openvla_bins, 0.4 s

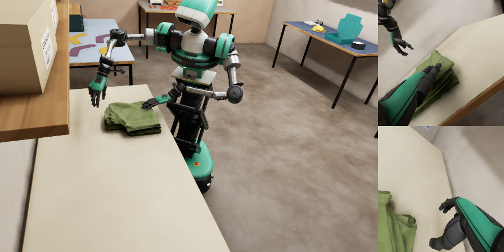R -489 -136 1492, -19 80 56, -20 53 -82, 72, tips 15 3 124, 24 90 126, 6 90 126, -10 40 66, -21 39 60. L -208 -99 1755, -34 82 46, 90 15 40, 24, tips 56 -104 74, 26 -141 100, 3 -145 110, -18 -141 102, -40 -123 85. Base. Camera 1748, 9 -82 -56

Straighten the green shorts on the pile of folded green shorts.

128 128 128 128 128 128 192 128 128 128 128 128 128 128 128 128 128 128 128 128 128 128 126 118 126 127 127 130 74 128 128 128 128 127 127 129 121 122 128 126 126 128 128 128 128 128 128
